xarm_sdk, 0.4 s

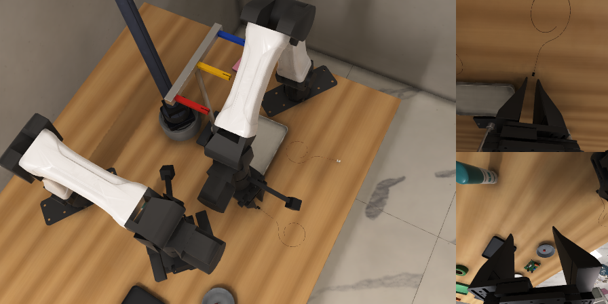R 291 -102 907, -1 -2 -100, 14 99 -2, 75. L 285 70 832, -1 1 -100, 43 -90 -1, 18. Camera 572 -17 1785, -41 8 -91, 43 89 -12
right.set_servo_cartesian([291.4, -101.8, 907.3, -178.9, -0.2, 172.0])
right.set_gripper_position(850)
left.set_servo_cartesian([284.8, 70.2, 831.7, -179.2, 0.0, 25.2])
left.set_gripper_position(206)

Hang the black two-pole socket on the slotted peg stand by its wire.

right.set_servo_cartesian([291.2, -101.9, 907.4, -178.9, -0.2, 172.1])
left.set_servo_cartesian([284.1, 68.0, 812.1, -179.1, 0.0, 25.5])
